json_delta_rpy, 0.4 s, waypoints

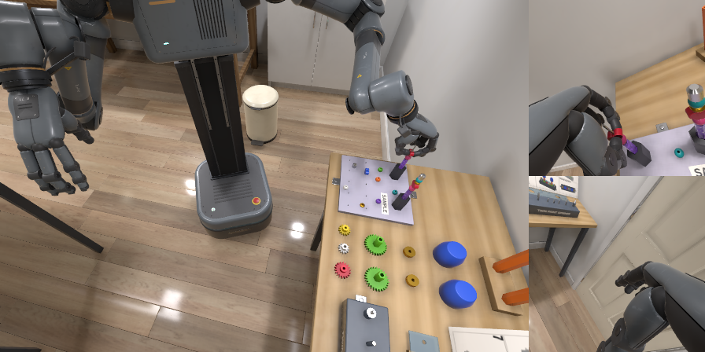R 459 -244 278, 0 0 -100, 100 0 0, 96, tips 17 -13 122, 29 106 123, 6 107 125, -18 107 121. L 473 513 112, 9 3 -100, -13 -99 -4, 0, tips 17 -34 107, 25 -55 109, 6 -45 63, -14 -43 56. Base. Camera 826 41 639, -57 11 -81, 21 98 -2

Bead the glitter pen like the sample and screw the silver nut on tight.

{"right": {"position": {"x": 0.3, "y": 0.1, "z": 0.1}}, "left": {"position": {"x": -0.4, "y": -0.2, "z": 0.3}, "rotation": {"roll": 0.2, "pitch": 0.4, "yaw": -0.2}, "grip": 0.05, "thumb": {"thumb_x": -0.3, "thumb_y": 4.1, "thumb_z": 0.2}, "index": {"index_x": 0.1, "index_y": -4.2, "index_z": 0.1}, "middle": {"middle_x": 0.0, "middle_y": 0.0, "middle_z": -0.1}, "ring": {"ring_x": 0.2, "ring_y": 0.4, "ring_z": 0.3}}}
